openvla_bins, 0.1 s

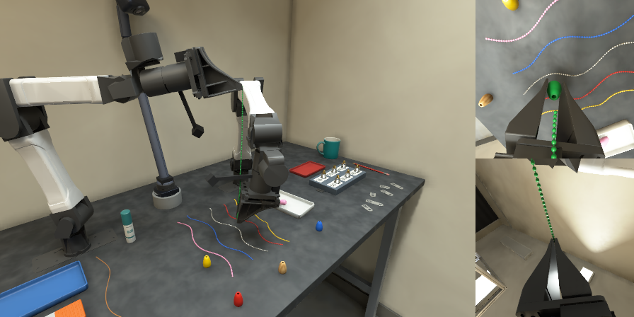R -1 -154 550, 98 -16 -9, 2 -40 91, 3. L 4 159 688, -12 93 34, -11 -35 93, 19. Camera 476, -2 -93 -36

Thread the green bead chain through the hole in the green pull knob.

128 128 128 128 128 128 6 128 128 128 128 128 128 60
